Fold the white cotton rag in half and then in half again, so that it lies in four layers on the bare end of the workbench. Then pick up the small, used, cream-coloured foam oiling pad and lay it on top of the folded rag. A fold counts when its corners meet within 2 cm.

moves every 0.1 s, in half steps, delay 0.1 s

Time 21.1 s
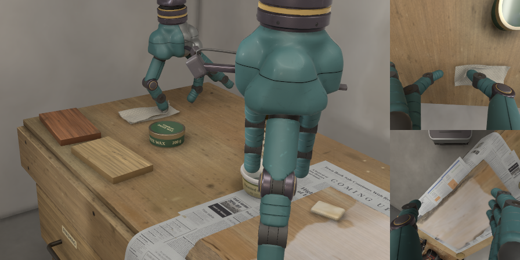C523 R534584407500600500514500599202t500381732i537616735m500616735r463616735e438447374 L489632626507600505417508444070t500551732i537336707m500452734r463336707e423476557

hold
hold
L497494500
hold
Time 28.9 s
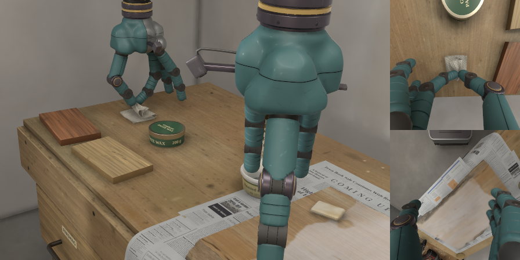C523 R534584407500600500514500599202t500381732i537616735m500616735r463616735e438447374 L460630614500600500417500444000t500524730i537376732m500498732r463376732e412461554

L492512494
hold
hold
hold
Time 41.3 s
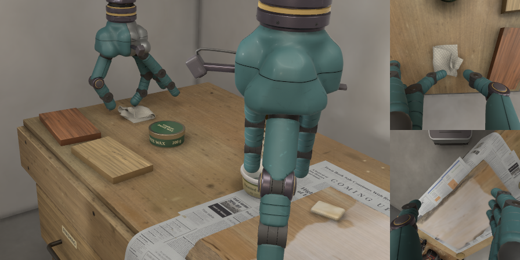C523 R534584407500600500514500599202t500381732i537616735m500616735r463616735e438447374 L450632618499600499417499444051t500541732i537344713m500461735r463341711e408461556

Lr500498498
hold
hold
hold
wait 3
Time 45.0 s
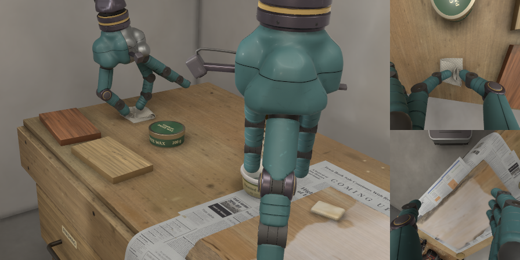C523 R534584407500600500514500599202t500381732i537616735m500616735r463616735e438447374 L457633611516598511419519444020t500526731i537336707m500478734r463338709e403454553

Lt500497499i500503502m500506498r500501500
Lt500502500i500501500m500497500r500497497
L499490499i500499499r500495495
L497482500r500496496
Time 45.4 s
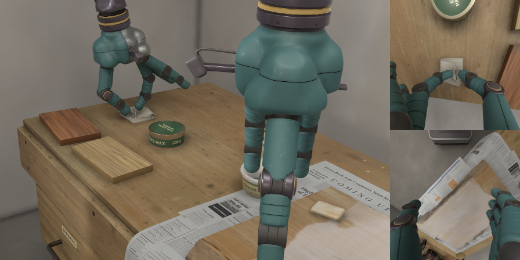C523 R534584407500600500514500599202t500381732i537616735m500616735r463616735e438447374 L457632611516598511419519444020t500526731i537337707m500478734r463341711e403453553

L496480499r500494494
L494484497r500496496
L494490497m500499500r500496496
hold
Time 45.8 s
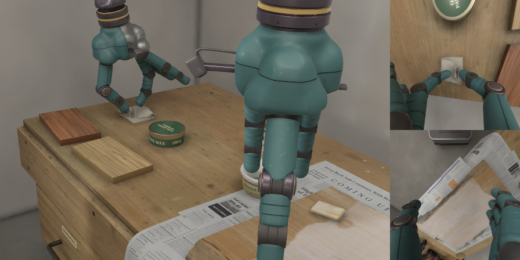C523 R534584407500600500514500599202t500381732i537616735m500616735r463616735e438447374 L457630611516598511419519444023t500527731i537336706m500476734r463342712e402452552

Lr500496496
Lr500492493
L499494499
L501494501r500495496
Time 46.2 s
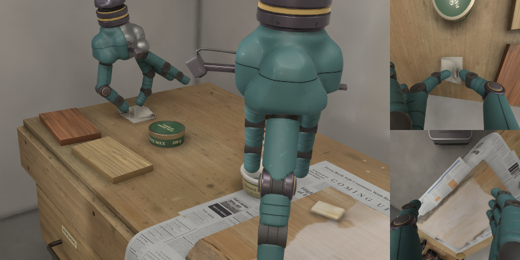C523 R534584407500600500514500599202t500381732i537616735m500616735r463616735e438447374 L457630611516598511419519444023t500527731i537336707m500475734r463342712e402452552

L506494503t500498500m500502500r500495496
L506496503t500499500i500501501m500503499r500497497
L501498501t500496499i500506505m500507498r500501501
L496502499t500497500i500500499m500504500r500498498
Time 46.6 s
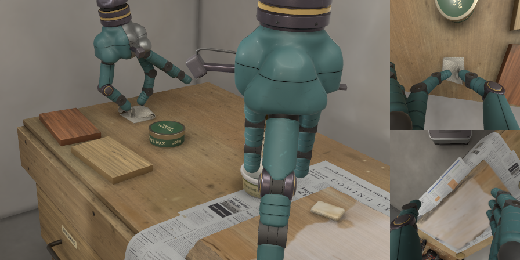C523 R534584407500600500514500599202t500381732i537616735m500616735r463616735e438447374 L458630612516598511419519444020t500526731i537336707m500477734r463337708e402452552

L490508496t500499500i500499499m500501500r500500499
L490510496t500496499i500503503m500505499r500503502
L493508496t500501501i500498499m500498501r500497497
L497502497t500498500i500501501m500503500r500494495
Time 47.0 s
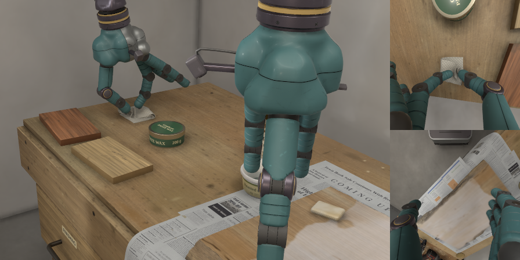C523 R534584407500600500514500599202t500381732i537616735m500616735r463616735e438447374 L457632611516598511419519444012t500523731i537339709m500482733r463344714e403453553

Lt500500501i500497497m500498501r500491492
Lt500499500i500499499m500502500r500494495
Lt500495499i500501501m500507498r500501501
Lt500498500i500496496m500501500r500497497
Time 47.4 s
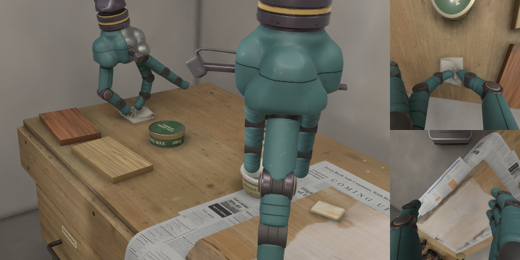C523 R534584407500600500514500599202t500381732i537616735m500616735r463616735e438447374 L457632611516598511419519444012t500523731i537340710m500482734r463338709e403454553

L497498497t500496500m500503501r500498498
Lt500497501
Lt500496501m500503501
L497496500t500496500m500505500
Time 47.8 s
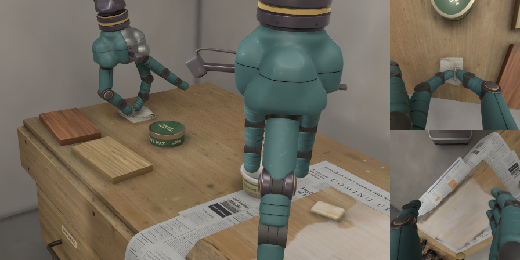C523 R534584407500600500514500599202t500381732i537616735m500616735r463616735e438447374 L457633611516598511419519444004t500518732i537340711m500486734r463339709e403454554

Lt500495500m500505500
Lt500495500m500505500
Lt500494499m500507499
Lt500496498i500496496m500506497
Lt500491496i500499499m500513494r500501501
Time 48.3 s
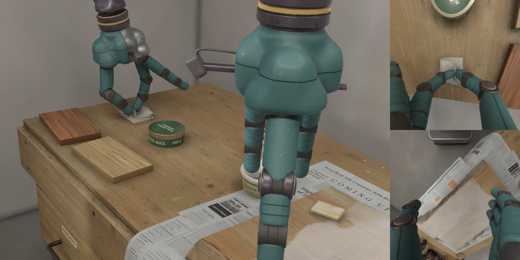C523 R534584407500600500514500599202t500381732i537616735m500616735r463616735e438447374 L457633611516598511419519444000t500516733i537341711m500488736r463339709e403454554

Lt500487495i500504503m500519492r500506505
L499494499t500487494i500508507m500520491r500511509
L501486496i500509507r500512509
L503476494i500507505r500510508
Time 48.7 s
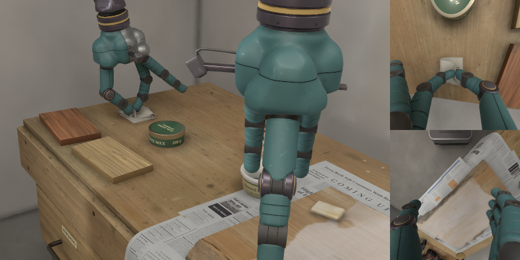C523 R534584407500600500514500599202t500381732i537616735m500616735r463616735e438447374 L457632611516598511419519444000t500515733i537350719m500488736r463349718e403453553

L507472490i500506504r500508506
L514470489i500505503r500508505
L521472490i500505503r500504502
L523474492i500506504
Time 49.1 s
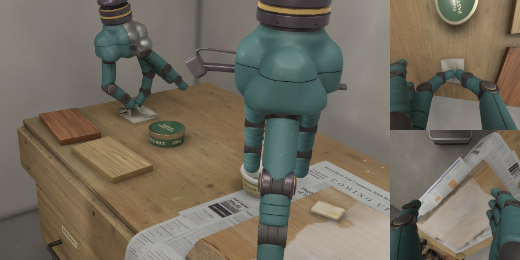C523 R534584407500600500514500599202t500381732i537616735m500616735r463616735e438447374 L460627610516598511419519444000t500515732i537357724m500488736r463361726e403451551

L513484493i500507504
Li500504502r500493495
Li500502501
Lt500487495i500503501
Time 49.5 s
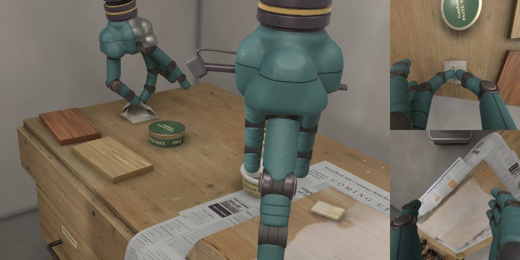C523 R534584407500600500514500599202t500381732i537616735m500616735r463616735e438447374 L462625609516598511419519444000t500516732i537364728m500488736r463366729e404449549

L496498499501500499500i500504502r500492495
L489504503504500496500i500504502
L480510508507500490500i500505502
L476516513507500487500
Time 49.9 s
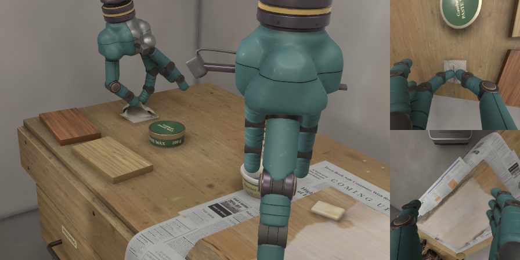C523 R534584407500600500514500599202t500381732i537616735m500616735r463616735e438447374 L461626610517598513419522445000t500515733i537368729m500488736r463363728e404449549

L476518513507500487500i500504501
L480520511506500489500i500504501
L486518508506500492500r500494496
L493510504503500494500t500496497i500491496m500509495r500488492
